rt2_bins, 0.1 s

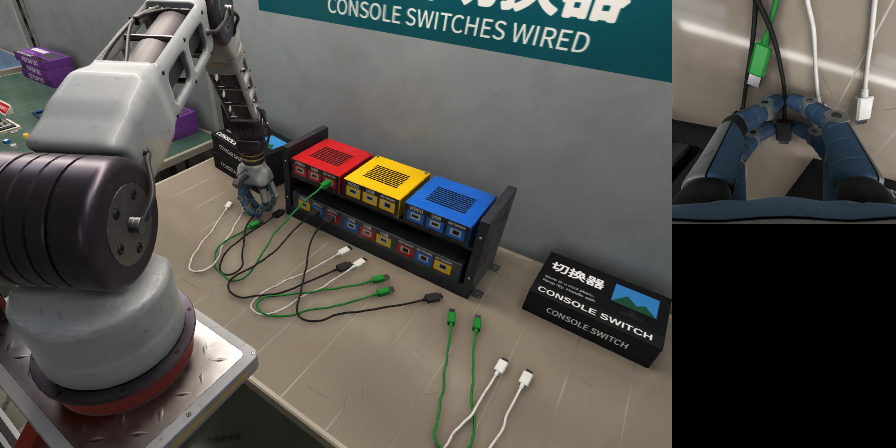R 733 343 817, 0 0 -100, -25 97 0, 1, tips 19 -7 149, 18 10 148, -18 18 147, -18 -19 147. Base. Camera 66 -386 1481, 66 46 -59, 58 -81 2

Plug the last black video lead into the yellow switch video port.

0 128 128 128 128 128 128 255 128 141 119 128 110 115 128 110 117 128 146 118 128 128 128
